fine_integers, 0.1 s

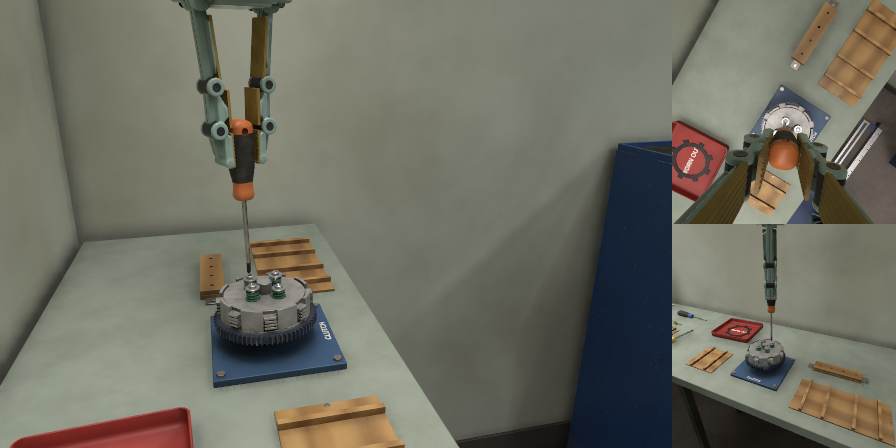R 823 -15 276, 0 0 -100, -43 -90 0, 31. Base. Camera 429 524 395, 42 -85 -32, -90 -44 0
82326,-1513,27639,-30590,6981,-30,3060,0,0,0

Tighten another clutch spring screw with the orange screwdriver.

82231,-1563,27623,-31378,1279,37,2129,-4,-3,1
